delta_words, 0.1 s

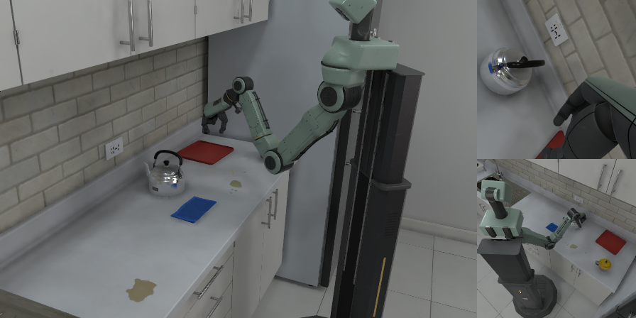R -82 683 1964, 3 94 35, -100 0 6, 24, tips 19 26 149, 20 86 150, 8 53 89, -13 48 80. Base. Camera 1832, 1 39 92, 100 -4 0

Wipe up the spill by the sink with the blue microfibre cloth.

R right 1 up 1 tipaway 0t500500500i500500500m500500500r500500500 B525501541
